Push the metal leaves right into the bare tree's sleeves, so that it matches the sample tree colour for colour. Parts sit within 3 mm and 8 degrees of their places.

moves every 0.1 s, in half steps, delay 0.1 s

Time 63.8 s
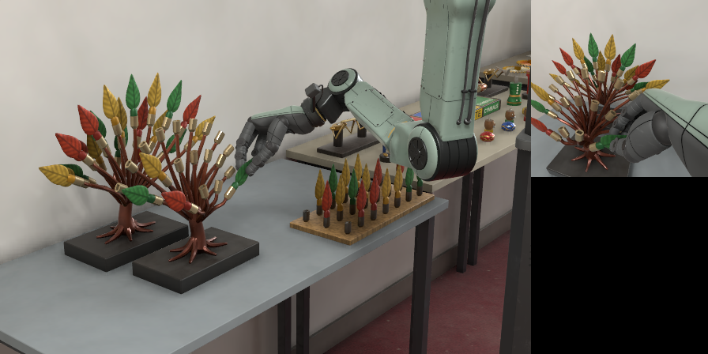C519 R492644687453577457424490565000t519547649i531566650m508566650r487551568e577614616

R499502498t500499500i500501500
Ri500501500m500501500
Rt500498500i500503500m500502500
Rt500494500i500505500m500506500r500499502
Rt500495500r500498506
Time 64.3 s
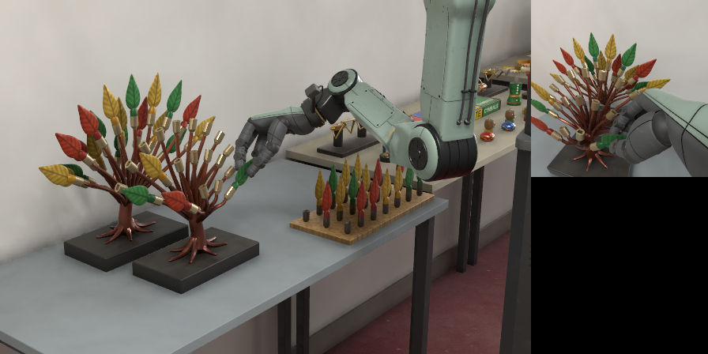C519 R492644686453577457424491565005t519544649i531569650m508568650r487551568e578614616

Rt500498500i500502500m500503500r500497508
R501498502r500498507
R510488513t500497500i500503500m500503500r500500505
R523476526t500493500i500507500m500507500r500500503
R532472537503502498500r500500502
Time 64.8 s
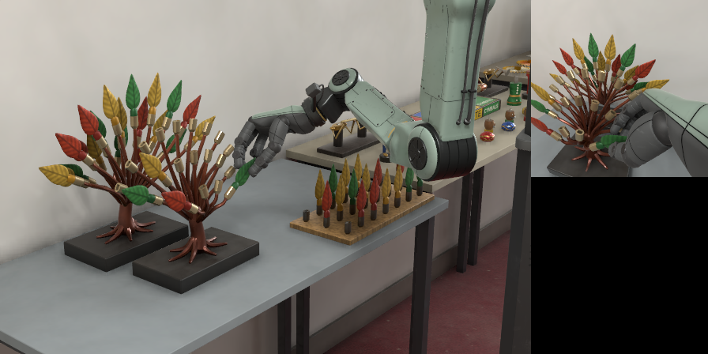C519 R493643687453577457424491565014t519540649i531573650m508573650r487548577e577613617

R538474545510502497500
R551488551518504491500
R563504555521504485500
R571516553523504479500
R572524550523504477500
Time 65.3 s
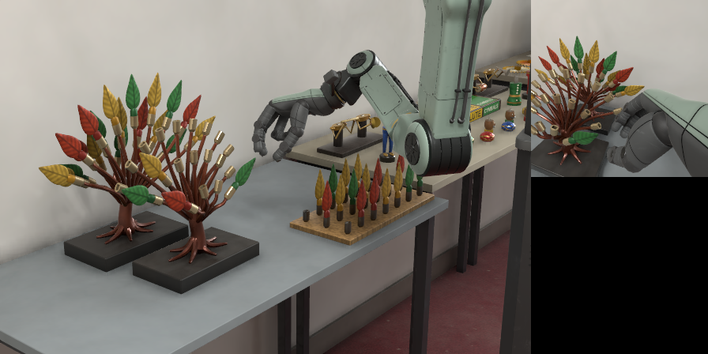C519 R506639701457584467426487566027t519533649i531579650m508579650r487548579e577613621

R573528547521502473500
R574530546520502472500
R575532544520502472500
R574532542520500472500
R570532540518500471500
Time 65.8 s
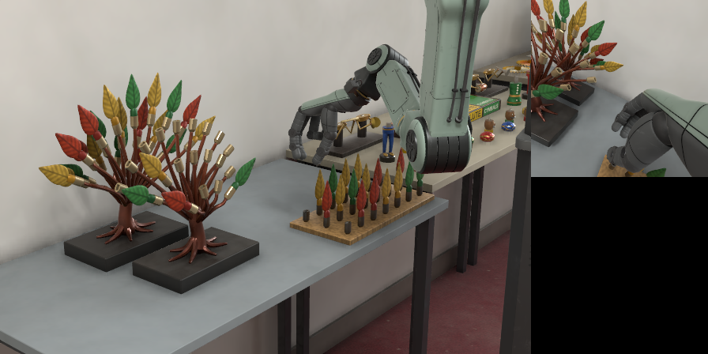C519 R528647715478597487425492565027t519533649i531579650m508579650r487548579e577613623

R563530535516500472500
R547524528513500478500
R529516518508500486500
R514508508
R504502502
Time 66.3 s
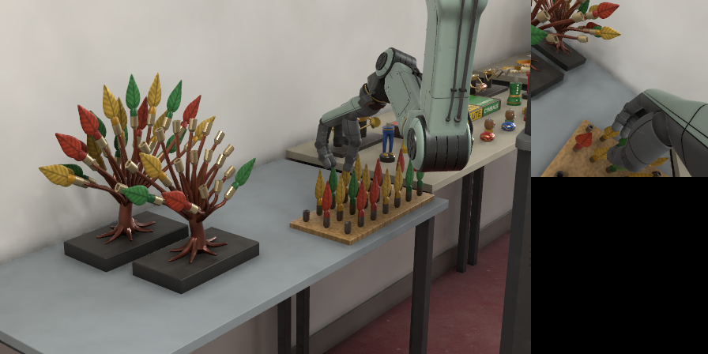C519 R544654724499600499424500565027t519533649i531579650m508579650r487548579e578613625

hold
hold
R500516500501500497500t501504500i500498500m500498500
R500534500t501507500i500495500m500494500
R500546500t500507500
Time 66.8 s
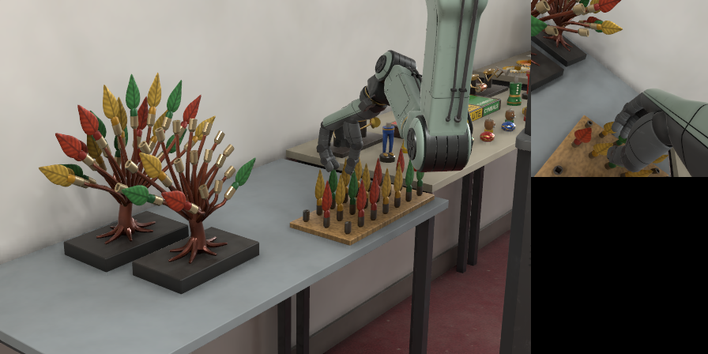C519 R544657725501600500424501565024t519535649i531578650m508578650r487548579e578613625

R500550500t500506500i500495500m500494500
R500542500t500505500i500495500m500494500
R499530498t500505500i500495500m500494500
R499514498t500506500i500495500m500494500
R500504500t500506500i500495500m500494500
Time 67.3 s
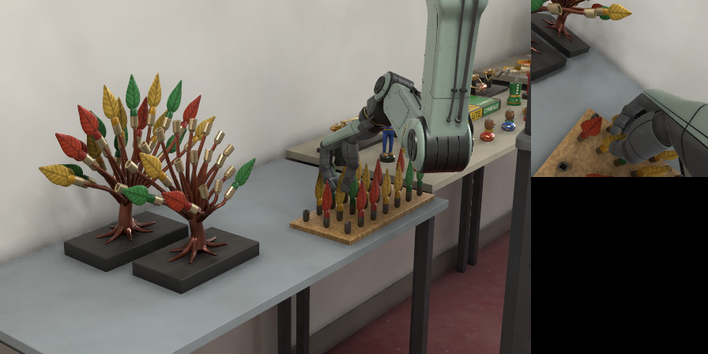C519 R544668724501600500424501565005t520545649i531570650m508568650r487548579e578613623

Rt500501499i500494500m500499499
Ri500494500
R500498500t500507498i499499499m500496498
R500478500t501513497i499499498m500494498r500500498
R497456499t501516496i499498498m500493498r500500496
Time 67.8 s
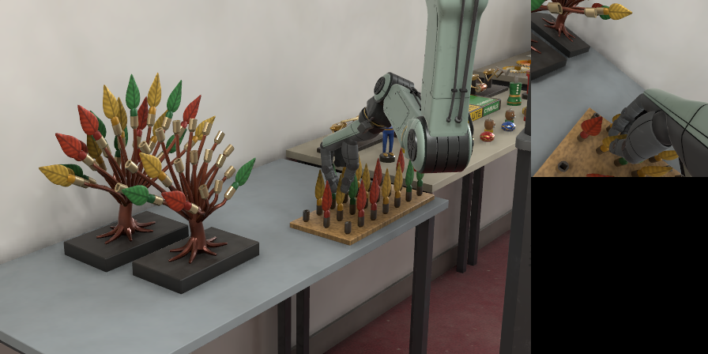C519 R544667725501600500424501565001t519546649i531566650m508566650r487548579e578613623

R488438500506498499500t501514496i499494498
R477426500512498497500t501512496i498493498r500500496
R462420495512498500500m499493497r500500497
R450420486509498504500r500500497
R440424478506498510500r500501497
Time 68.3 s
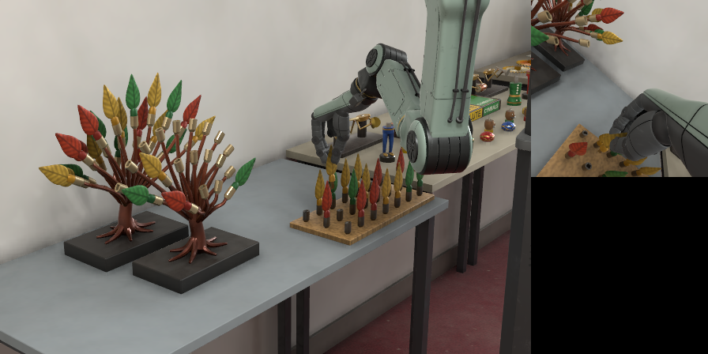C519 R538648724501600508423496564000t520548649i531567650m508566651r487548573e577613622

R436430471501498513500
R433434466499498514500r500501497
R432438461499498517500
R432442457495498519500r500501498
R433446454492498519500
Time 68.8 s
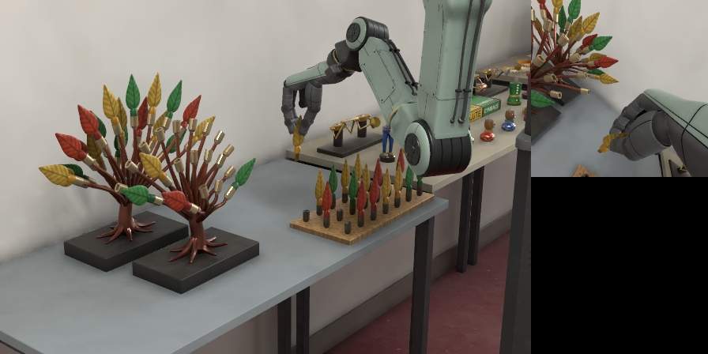C519 R519629715488599509423485562000t520548649i531567650m508565651r487550569e576613620

R434448451491498517500r499502499
R433450447491496517500
R435458441489496516500
R436470436485496514500
R439486429481496507500
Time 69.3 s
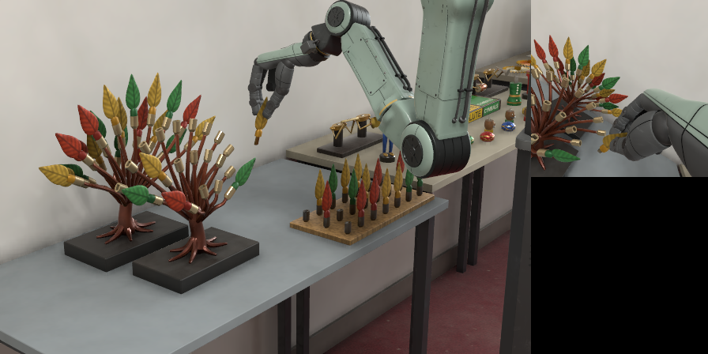C519 R499616699473596500425479562000t520548649i531567650m508565651r486552568e575613620

R443502424478496502500
R447518427477498497500
R452530435481500495500
R462530453487502494500
R476524472492504495500
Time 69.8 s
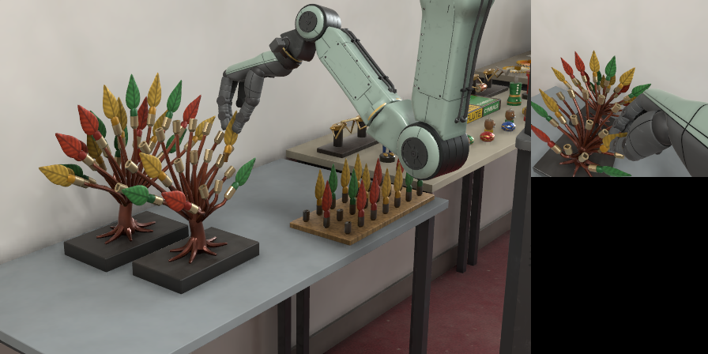C519 R485619679475595482424492564000t520548649i531567650m508565651r486552568e574613619

R488514488496502498500
hold
hold
hold
hold
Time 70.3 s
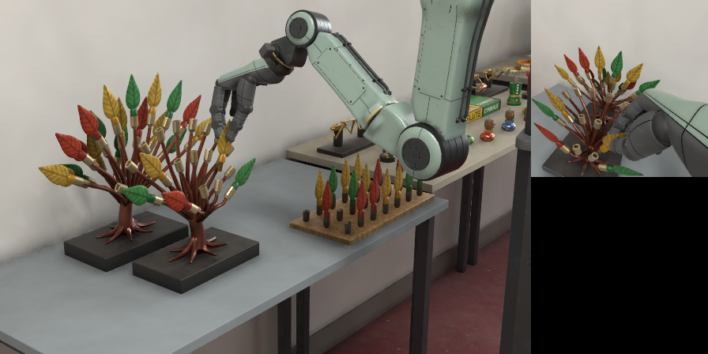C519 R482622676476595480424495565000t520548649i531567650m508565651r486552568e574613618

R500500500
R500502500501496502500
R499506498501492502500
R499506498501492502500
R499506498503492501500
R501506497503492501500
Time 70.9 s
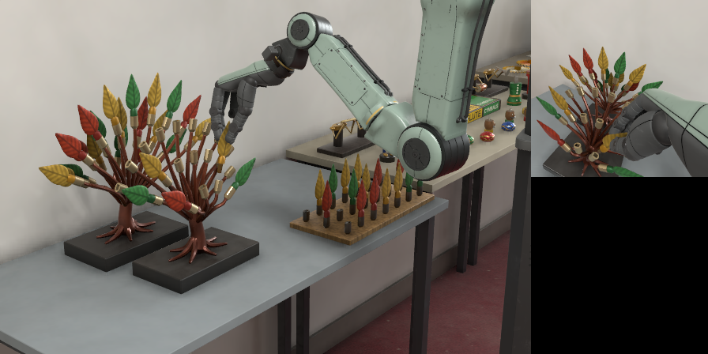C519 R482623676476595480421493561000t520548649i531567650m508565651r486552568e574613618

R501506497503492501500
R501506497501490502500
R499506498501490502500
R499508498t500512496
R498510497
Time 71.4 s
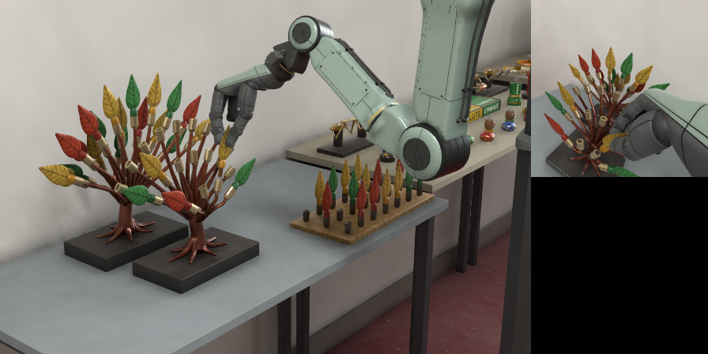C519 R482625675477595480416491554000t520548649i531567650m508565651r486552568e574613618

R498510497
R498510497
R498510497
R497510499
R497510499
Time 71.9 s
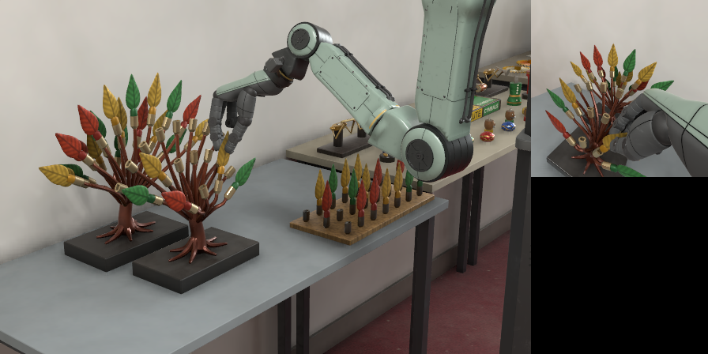C519 R482628675477595480416491554000t520548649i531567650m508565651r486552568e575613617

R498510497
R498510497
R498510497
R498510497
R498510497
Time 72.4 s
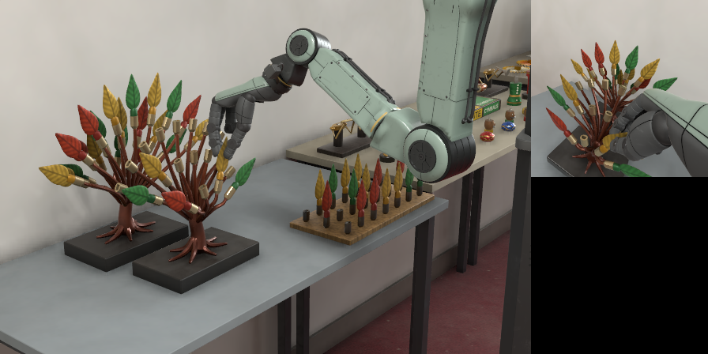C519 R481631674477595480416491554000t520548649i531567650m508565651r486552568e576614616

hold
R500500500
hold
hold
hold
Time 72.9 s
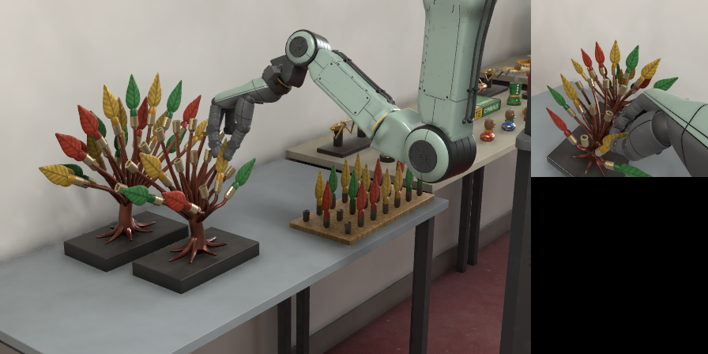C519 R481631674477595480416491554000t520548649i531567650m508565650r486552568e576614615

hold
hold
R502500499t500509497i499495498m500496498
R503500498t500503499i500498499m500499499
Rt500499500i500501500m500501500
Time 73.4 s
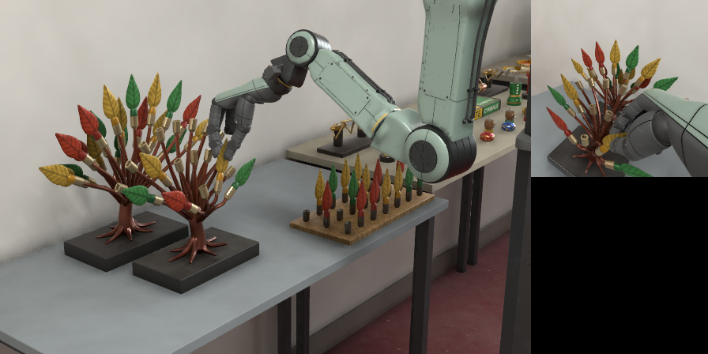C519 R481631674477595480416491554000t519547649i531567650m508565650r486552568e577614615

hold
Ri500501500m500501500
Rt500499500i500501500m500501500
Rt500497500i500503500m500503500
R500498500t500498500i500501500m500501500r500500501
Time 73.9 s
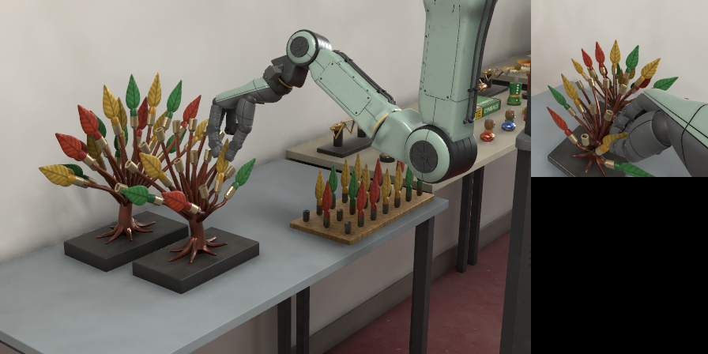C519 R481631673477595480416491554004t520545649i531569650m508568651r486552568e577614615

R505480504t500496500i500504500m500504500r500499503
R513462511t500494499i500506499m500506499r500499506
R524456525500500504500t500491499i500509499m500509499r500499506
R535464542501502506500t500492500i500508500m500508500r501499506
R555490553504504502500t500495500i500504500m500505500r501498505
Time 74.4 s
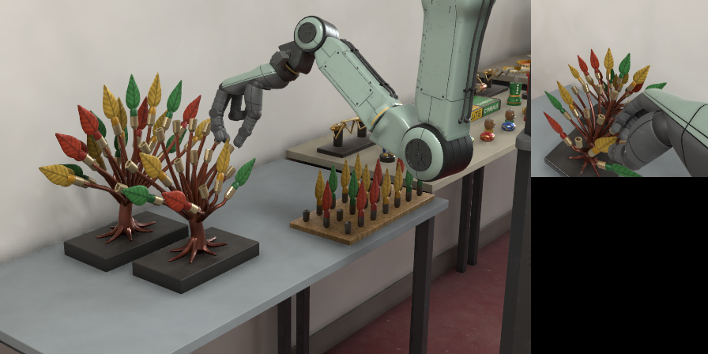C519 R485623678475595480417489554022t519536649i531578649m508576650r486550574e575613617

R572516557503504498500r500498504
R578532553503504493500i500499500
R578538549506504490500
R581542545506504487500r500500501
R581544542506504487500
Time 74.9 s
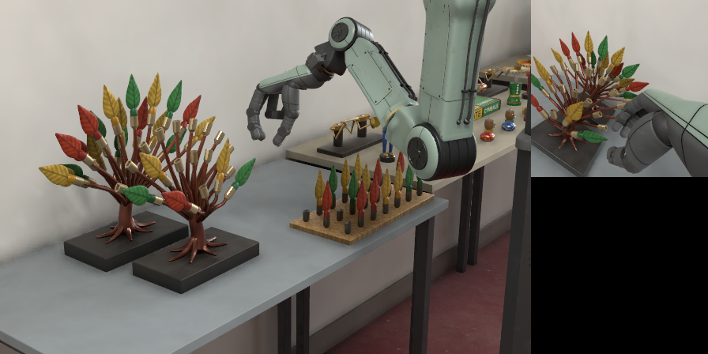C519 R503628691477596484418490557027t519533649i531580650m508580650r486548579e577613617

R580546541506504487500
R582546540506506487500
R584544539506506487500
R584544539508504486500
R584544539508504486500
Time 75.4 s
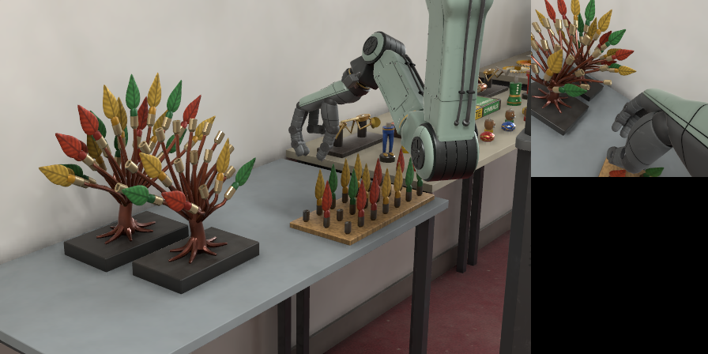C519 R529642704488599491420496560027t519533649i531579650m508580650r486548580e578614615

R584542536508506486500
R581540533509506488500
R574538530509504488500
R557530524507502489500
R538518517505502492500
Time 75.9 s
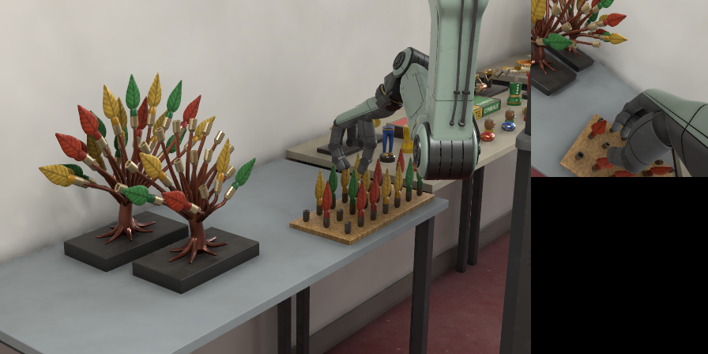C519 R551653714498600498423499563027t519533649i531579650m508580650r486548580e579614615

R519510508502502496500
hold
R500500500
hold
R500502500t500502500i500499500m500498500
R499522498t500505500i500496500m500495500
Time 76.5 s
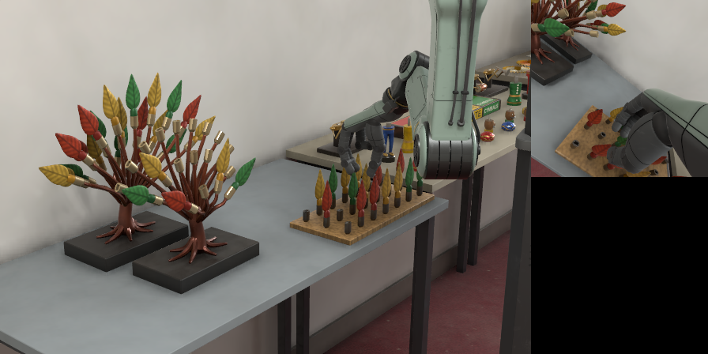C519 R555655716500600500423500564027t519533649i531579650m508580650r486548580e579614616

R499542498
R500558500t500504500i500496500m500495500
R500564500t500504500i500496500m500495500
R500556500t500504500i500496500m500495500
R500540500t500504500i500496500m500495500
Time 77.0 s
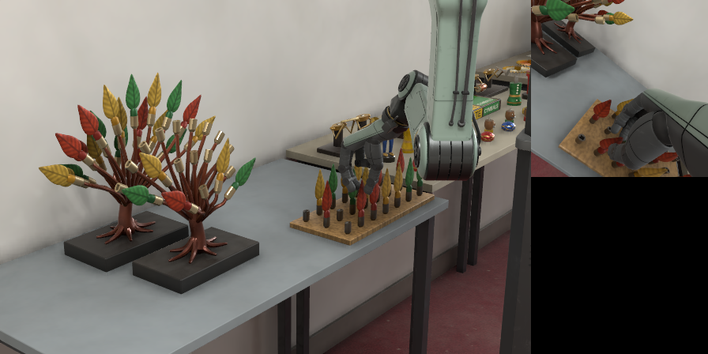C519 R555667715500600500423500564015t520539649i531574650m508573650r486548580e579614614

R500520500t500504500i500496500m500495500
Rt500504500i500495500m500495500
Rt500504500i500495500m500495500
R502500499500502500500t500499500i500495500m500499500
Ri500495500
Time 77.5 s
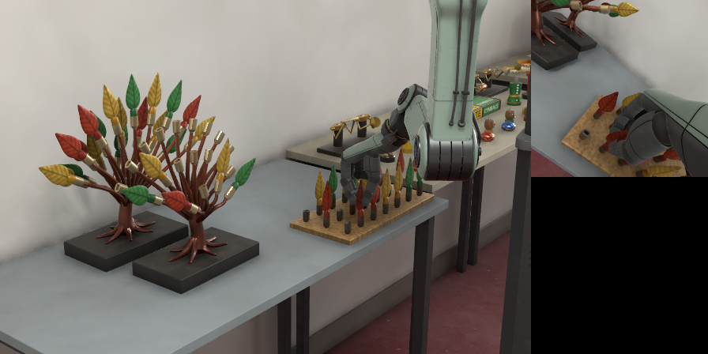C519 R555672715500600500423500564003t520544649i531567650m508566650r486548580e579614614

R500500500t500506498i499499499m500497498r500500499
R500496500t501511497i499499499m500495498r500500497
R500478500t501514496i499498498m499494497r500500496
R497456499501498497500t501512497i499496498m499495498r500500496
R490446499497494488500i499495498r500500497
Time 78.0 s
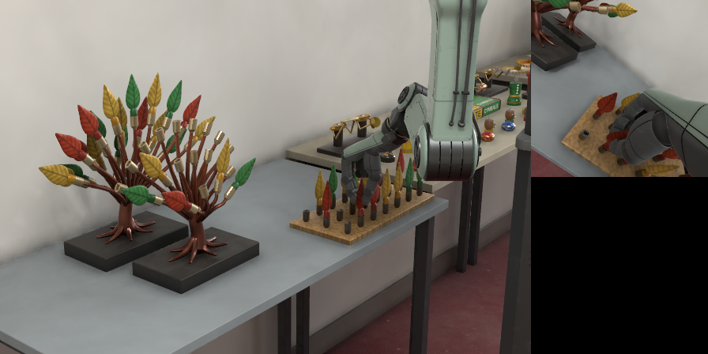C519 R555670715500600500424500565001t520545649i531566650m508565650r486548577e579614614

R477442497495490480500t501510497r500500497
R465436495492488472500r500501497
R453434491492488467500
R440436485495488468500r500501497
R429438479499490471500
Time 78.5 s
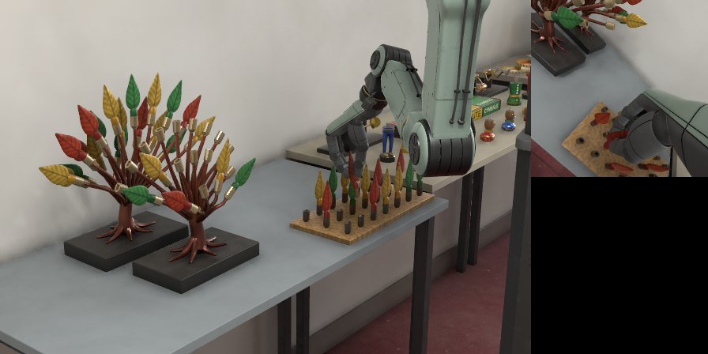C519 R549653714521598497420519558001t520546649i531567650m508565650r486549572e578613621

R424440473502492473500t500510497r500501497
R419444469503492475500
R417446466506494478500
R416448464509496480500m500494497r500501499
R414450461511496484500
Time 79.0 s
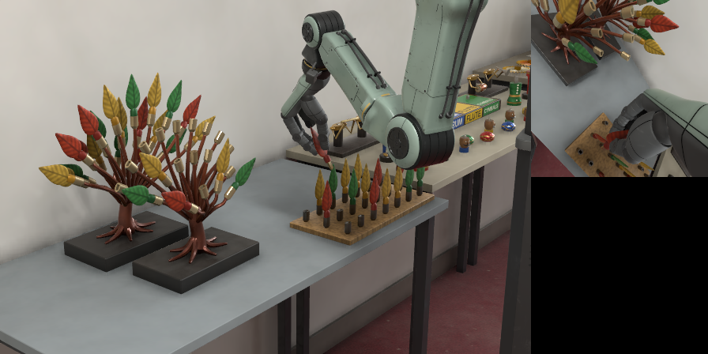C519 R529637706546589503424538553001t520546649i531567650m508565650r486550568e569612629

R413450459513496487500
R413452456515498491500
R415454455516498492500
R417456454518498494500
R417456452518498499500
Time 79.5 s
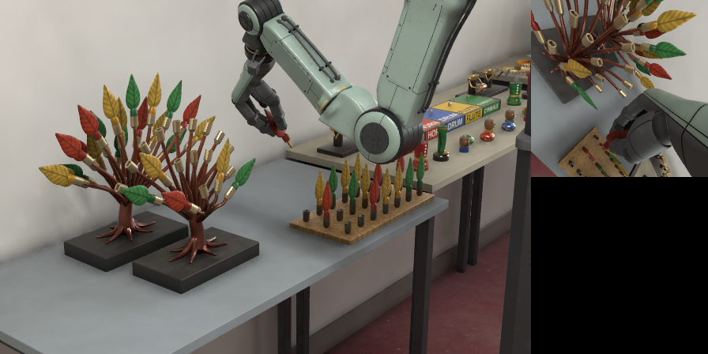C519 R505623695556581517427539556001t520546649i531567650m509565650r486551568e555609631

R415458448519498500500
R415462448517500501500
R417466447515498502500
R418468444515498502500
R416474441514498503500
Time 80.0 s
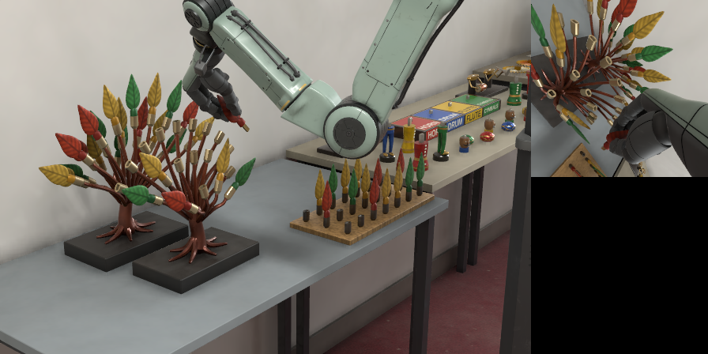C519 R481611681556577531427529561001t520546649i531567650m509565650r486551568e540605626

R416478438511496503500
R418484437511496503500
R417488435510496506500
R417494435511496507500
R420500436510496508500
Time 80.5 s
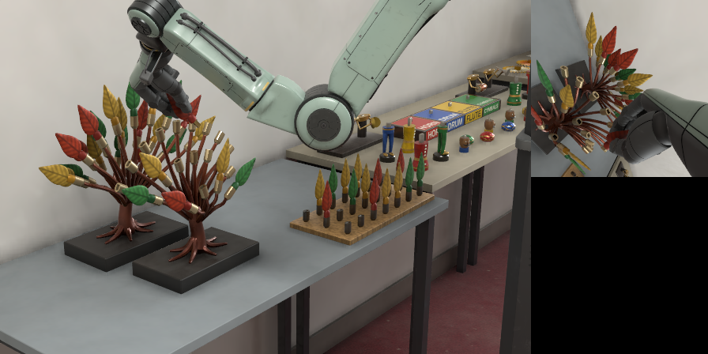C519 R458605664553573542424519562001t520546649i531567650m509565650r486551568e525598618

R418508437510496508500
R418516437512496509500
R422530447513494511500
R428542457513494513500
R445544470512496512500
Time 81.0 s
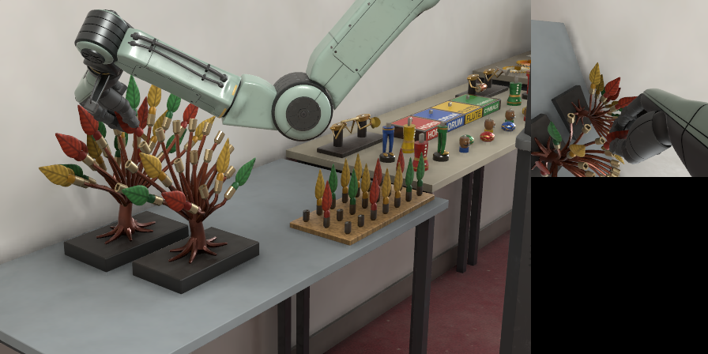C519 R435609647546571553421506561001t520546649i531567650m509565650r486551568e515591608

R464538482512500509500
R483524494507500508500
R495510499
hold
hold
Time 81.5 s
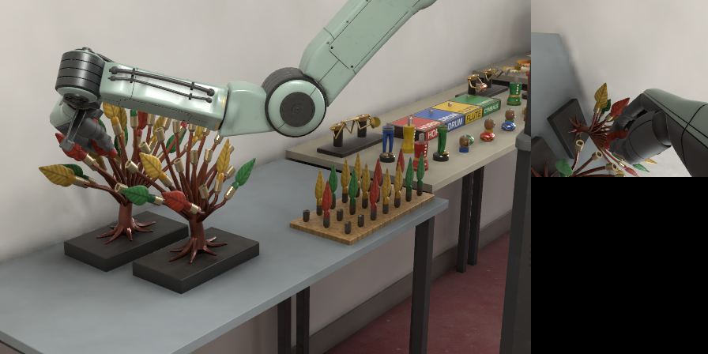C519 R425617642541570559420496560001t520546649i531566650m509565650r486551568e512588604

hold
hold
R501500502
R503502505498498497500
R505504509494496494500
R507504508494496494500
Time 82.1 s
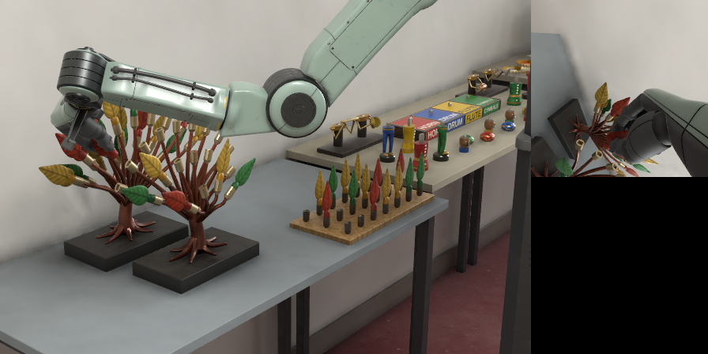C519 R426617643541570559420497560001t520546649i531566650m509565650r486551568e512589605

R507504508494498494500
R506506506
R504506507
R506506506
R506508506
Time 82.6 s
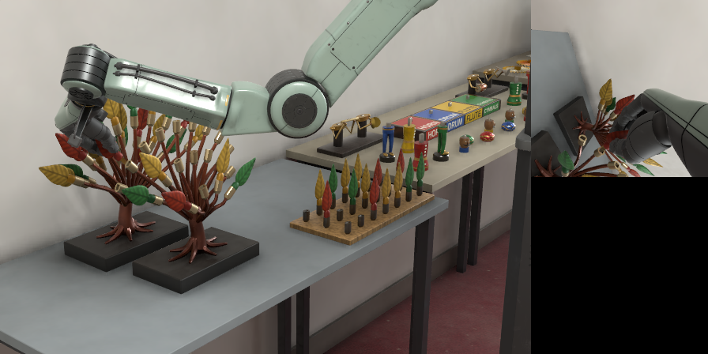C519 R427619645543571557419502558001t520546649i531566650m509565650r486551568e513590606

R507508508
R507508508
R504508507
R503508505
R505508504
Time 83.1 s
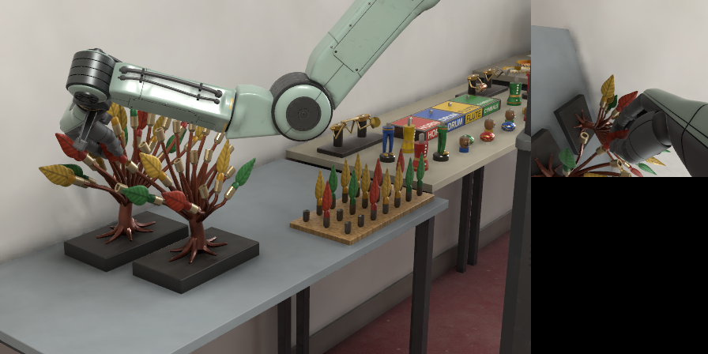C519 R429621647543571557419502558001t520546649i531567650m509565650r486551568e515591607

R506508506
R506506506
R506506506
R503504505
R501502502
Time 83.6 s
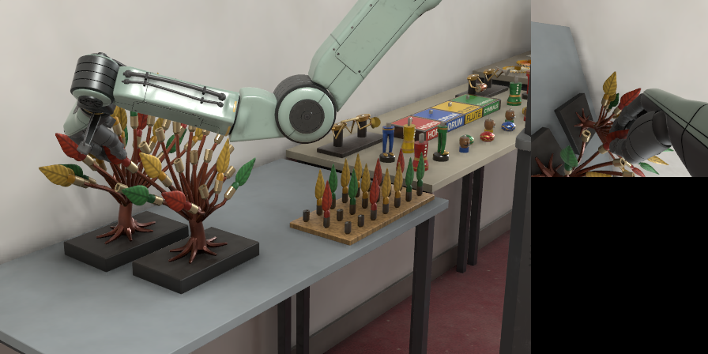C519 R430623648542571557419502558001t520546649i531566650m509565650r486551568e517592608

hold
hold
Rt501507498i499496499m499496498
R503502501t500502499i500499499m500498499
Rt500499500i500501500m500501500
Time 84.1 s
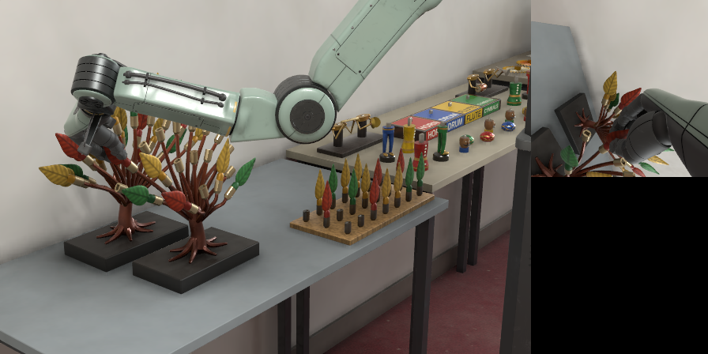C519 R430623648542571557419502558001t520545649i531567650m508565650r486551568e517592608

hold
Ri500501500m500501500
Rt500499500i500501500m500501500
Rt500497500i500503500m500503500
Rt500495500i500504500m500506500r500499503
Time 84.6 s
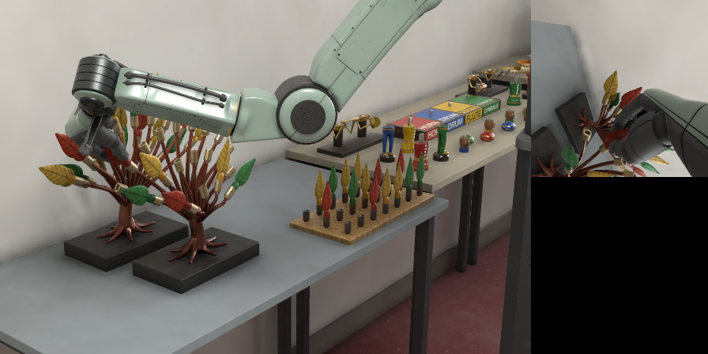C519 R430623648543571557419502558005t520543649i531569650m509567650r486551568e517593608

Rt500497500r500498507
R499496498t500500499i499500500m500502500r500497508
R490482487t500498500i500503500m500503500r500499507
R484468481t500494500i500506500m500506500r500500505
R497460502495508503500t500493500i500507500m500507500r500500503
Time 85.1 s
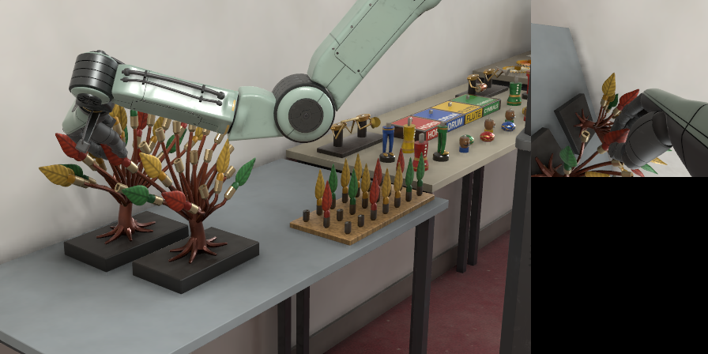C519 R430622647543571556419502558013t520540648i531572650m509572650r486548576e516592607

R517458532488516507500t500495500i500505500
R540460562486520508500
R557464580486524508500
R565468585488524507500
R566472584489520504500
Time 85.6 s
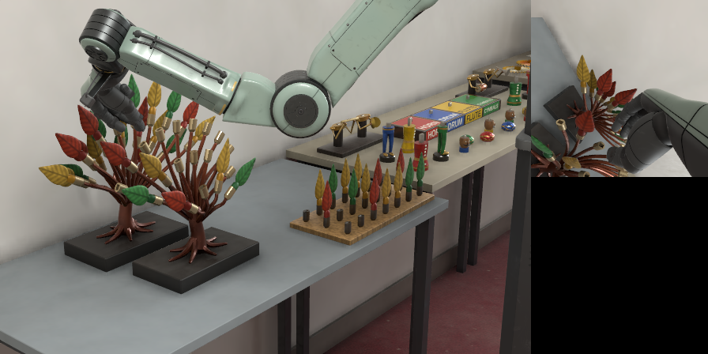C519 R438610660545579541430504571027t519533649i531579650m509579650r486548579e515592614

R570480582489518504500
R571484583488516503500
R571490583486514504500
R573498582486510504500
R574508581487506501500
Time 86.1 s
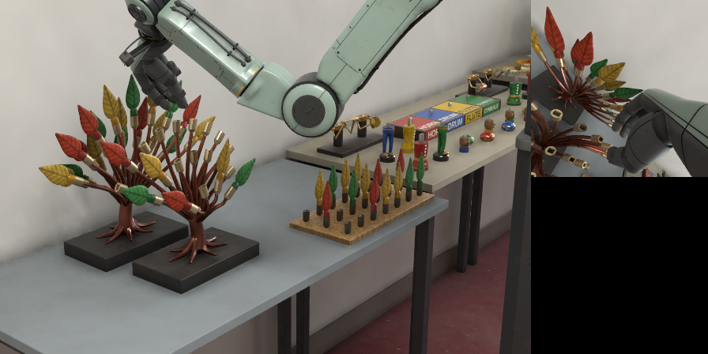C519 R458606682546586523441511580027t519533649i531580650m509579650r486548579e522595627

R575518579485502502500
R573526575482498501500
R573536571482494501500
R574544565483490503500
R575550560481488504500
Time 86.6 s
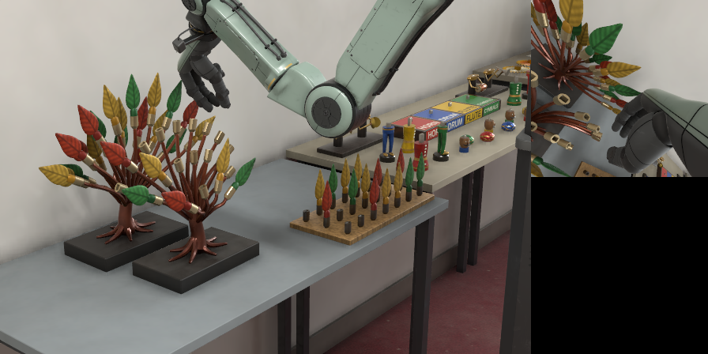C519 R478614703544589509439523576027t519533649i531580650m509579650r486548579e534600639

R576552557484488508500
R577556554485488509500
R576558550487488513500
R577560547489488516500
R581560545490490518500
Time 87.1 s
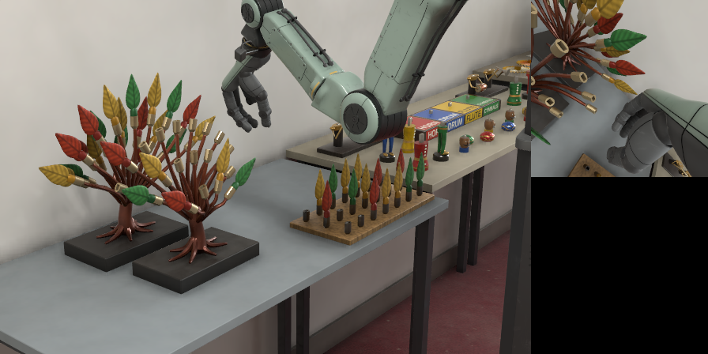C519 R499629718536593499428528564027t519533649i531580650m509579650r486548579e551605644

R583560541493494520500
R585560540498498524500
R584560539499500526500
R582556535504504526500
R579552530507508524500
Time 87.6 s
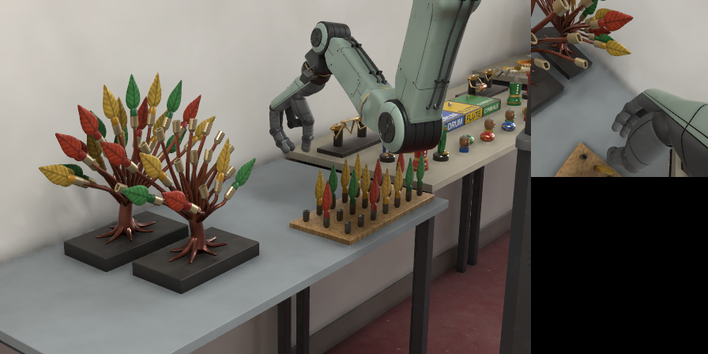C519 R521646729514599496421514560027t519533649i531580650m509579650r486548579e567609641

R562540521507508519500
R541526515505506513500
R521514508504504507500
hold
hold
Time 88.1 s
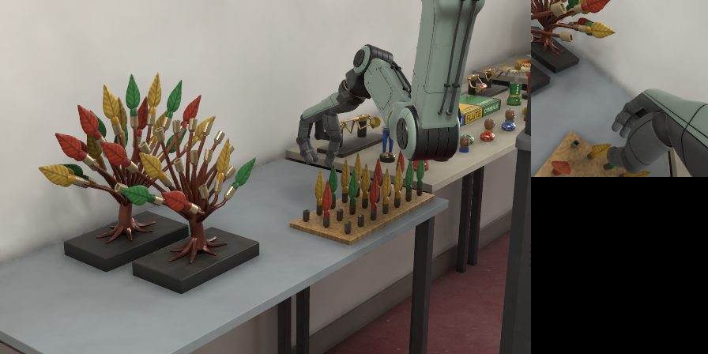C519 R533654734500600500424500565027t519533649i531580650m509579650r486548579e575611635

hold
R499516498499500498500t500502500i500499500m500498500
R500534496t500505500i500495500m500495500
R500546496t500505500m500495500
R499550498t500505500i500495500m500494500
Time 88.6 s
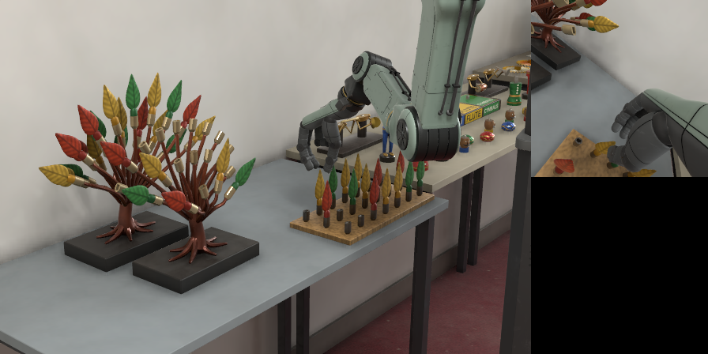C519 R533659734501600499424501564021t520536649i531577650m509576650r486548579e575611635

R500542500t500504500i500495500m500494500
R500530500t500504500i500495500m500494500
R500514500t500504500i500495500m499494500
R500504500t500504500i500495500m499494500
Rt500504500i500495500m500494500
